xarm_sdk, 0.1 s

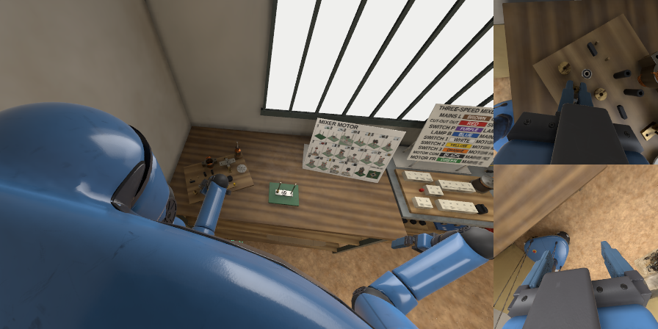R 452 -441 202, 0 0 -100, 0 -100 0, 94. L 318 430 35, -6 54 -84, 99 11 0, 13. Base. Head 30 58. Camera 90 34 921, 46 27 -85, 50 -87 0
right.set_servo_cartesian([451.7, -440.8, 201.6, -180.0, 0.0, 0.0])
right.set_gripper_position(850)
left.set_servo_cartesian([318.3, 430.0, 35.4, -179.7, -33.2, 96.1])
left.set_gripper_position(116)
base.move(0.0, 0.0, 0.0)
head.move(30.0, 58.0)

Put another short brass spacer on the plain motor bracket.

left.set_servo_cartesian([318.5, 430.0, 37.2, -179.8, -33.2, 96.1])
left.set_gripper_position(1)
base.move(0.1, 0.0, 0.0)
